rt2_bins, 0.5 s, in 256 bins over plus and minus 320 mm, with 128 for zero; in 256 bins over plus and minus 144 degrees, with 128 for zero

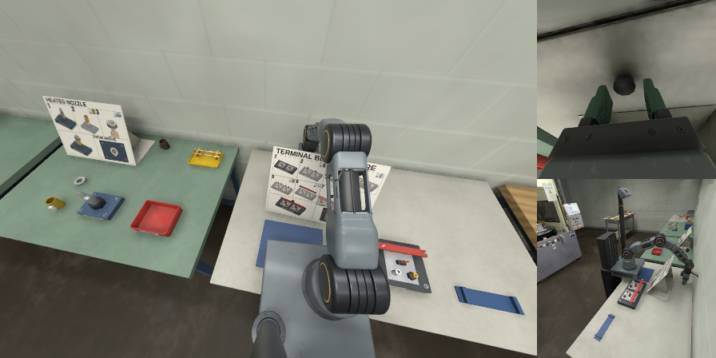R 611 48 48, 0 0 -100, -8 -100 0, 50. Base. Camera 11 174 759, 55 6 -83, 10 -99 0

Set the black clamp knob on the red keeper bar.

0 129 129 117 128 128 128 120 128 128 128
